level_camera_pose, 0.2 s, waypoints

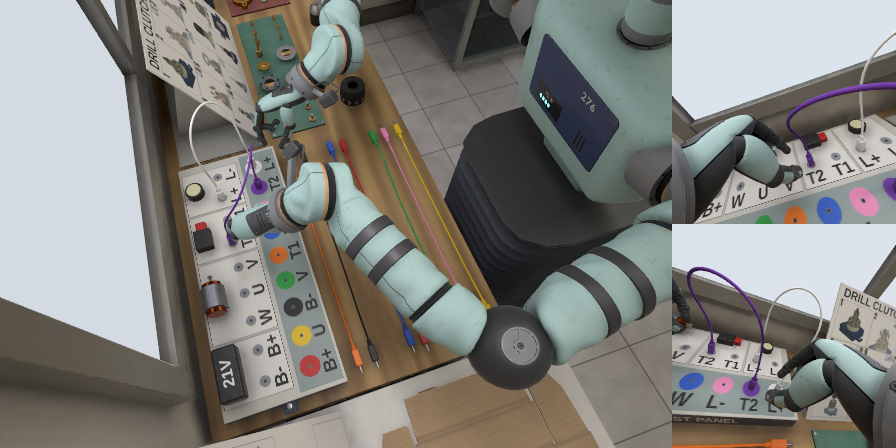R -135 618 483, -15 90 -40, -99 -11 13, 11, tips 13 23 105, 13 56 105, 5 37 63. L -166 616 311, -27 89 37, 86 5 51, 11, tips 13 -23 105, 13 -56 105, 5 -37 62. Base. Camera 746, -3 89 45, 100 3 0
R466654371485590460401489513011t500500500i500500500m500500500 L459654328473589537586505551011t500500500i500500500m500500500 B500500500

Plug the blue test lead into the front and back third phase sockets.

R470654373487595473401488507012t500499500 L462653327477593530587505549012t499500499i499500500m500500499 B500501500
